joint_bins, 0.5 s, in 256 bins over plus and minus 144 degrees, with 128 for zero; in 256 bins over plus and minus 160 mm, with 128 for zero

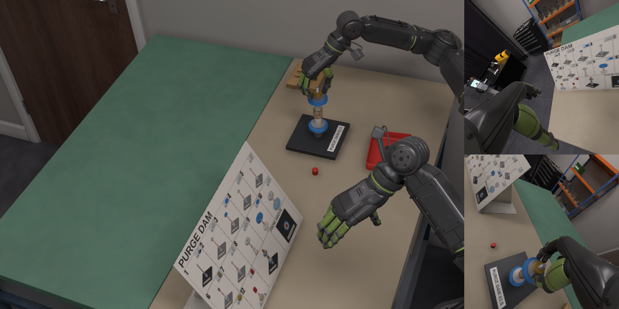R joints 101 96 -77 92 94 -77 -7, 397 -560 195, 1 0 -100, 100 5 1, 31, tips 15 24 124, 23 70 126, 6 70 126, -10 40 66, -22 39 60. L joints 115 21 -71 80 -104 102 -125, 525 75 364, 0 0 -100, -100 0 0, 96, tips 15 12 123, 21 -106 124, 4 -106 125, -13 -107 122, -28 -104 102. Torso joints 394. Base. Camera 838 887 1459, -8 -71 -70, -97 21 -10

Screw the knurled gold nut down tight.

128 128 128 128 128 128 128 50 128 130 128 128 120 128 128 120 128 128 128 128 128 128 128 128 128 128 128 128 128 128 255 128 128 128 128 128 128 128 128 128 128 128 128 128 128 128 128 128 128 128
